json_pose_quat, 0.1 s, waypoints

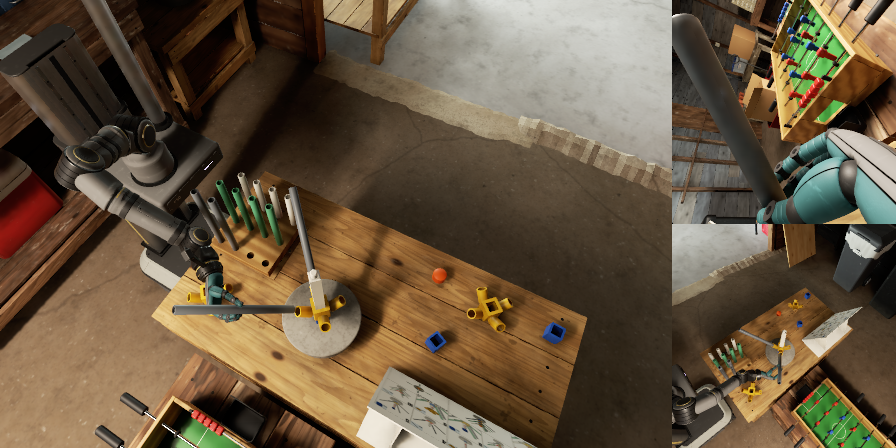R 630 -267 972, 97 1 26, 16 -81 -57, 14, tips 10 22 107, 19 49 105, 2 49 105. Base. Camera 1018 -410 1918, -28 42 -87, 86 51 -3
{"arm": {"position": [0.630, -0.267, 0.972], "rotation": [0.249, -0.581, 0.186, -0.752], "gripper": 0.014, "thumb": [0.010, 0.022, 0.107], "index": [0.019, 0.049, 0.105], "middle": [0.002, 0.049, 0.105]}, "base": [0.000, 0.000, 0.000]}

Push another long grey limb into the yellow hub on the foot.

{"arm": {"position": [0.636, -0.261, 0.966], "rotation": [0.236, -0.584, 0.180, -0.755], "gripper": 0.001, "thumb": [0.013, 0.048, 0.099], "index": [0.017, 0.038, 0.100], "middle": [0.004, 0.037, 0.099]}, "base": [0.000, -0.001, 0.000]}
